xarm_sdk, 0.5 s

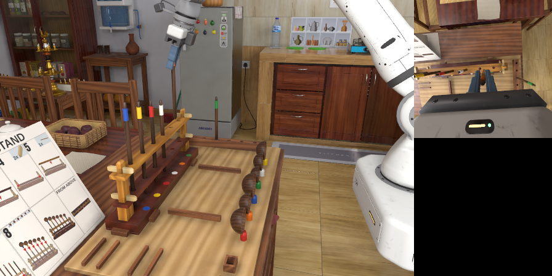R 700 -261 363, 34 -3 -94, -9 -100 0, 11. Base. Camera 393 785 542, 17 -92 -36, -98 -18 -1
arm.set_servo_cartesian([699.8, -261.1, 363.3, 180.0, -19.8, -5.2])
arm.set_gripper_position(86)
base.move(0.0, 0.0, 0.0)

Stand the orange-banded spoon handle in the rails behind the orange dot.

arm.set_servo_cartesian([709.7, -242.1, 347.0, 180.2, -19.3, -5.2])
arm.set_gripper_position(0)
base.move(0.2, 0.0, 0.0)
